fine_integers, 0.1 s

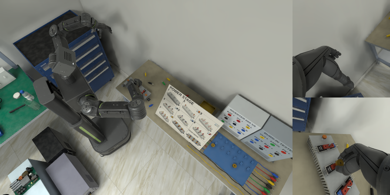R 443 -96 70, -1 -1 -100, 73 68 -1, 18, tips 12 25 104, 18 55 105, 3 56 105, -11 52 103, -23 53 92. L 448 329 313, 0 0 -100, -100 0 0, 81, tips 13 10 103, 18 -89 104, 3 -90 105, -11 -90 102, -24 -88 86. Base. Camera 174 -779 1211, 21 42 -88, 83 -56 -7
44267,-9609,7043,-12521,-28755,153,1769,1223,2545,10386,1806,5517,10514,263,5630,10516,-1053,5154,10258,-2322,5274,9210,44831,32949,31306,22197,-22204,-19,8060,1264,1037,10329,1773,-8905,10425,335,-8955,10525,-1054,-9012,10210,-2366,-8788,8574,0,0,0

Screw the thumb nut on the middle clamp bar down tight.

44364,-9578,6992,-19465,-24665,131,277,1693,4214,9792,1698,4578,10199,316,5118,10359,-1054,5148,10260,-2312,5319,9212,44809,33055,31249,22190,-22195,-4,8060,1264,1037,10329,1773,-8905,10425,335,-8955,10524,-1054,-9012,10210,-2366,-8788,8574,-12,6,0
